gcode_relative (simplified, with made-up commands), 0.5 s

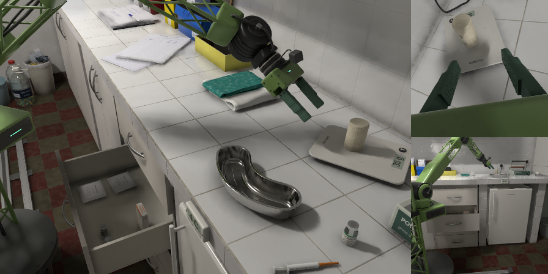R 1182 213 604, 78 -19 -60, -24 -97 0, 72. Base. Camera 1237 -628 1059, -32 77 -55, 93 38 -1

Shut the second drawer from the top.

G91 G1 X-68.6 Y-16.6 Z11.6 A0.0 B1.6 C0.0 S72.3
